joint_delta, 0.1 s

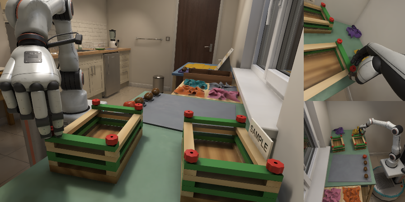R joints 65 9 97 0 45 -30, 370 -544 131, 0 0 -100, 60 -80 0, 36, tips 21 38 176, 33 95 178, 9 96 178, -14 58 87, -30 56 81. Torso joints 347. Base. Camera 689 -908 347, -18 93 -32, 98 20 4

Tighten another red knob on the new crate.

R486513460490532488501t500500500i500500500m500500500r500500502l500500503 B500500500
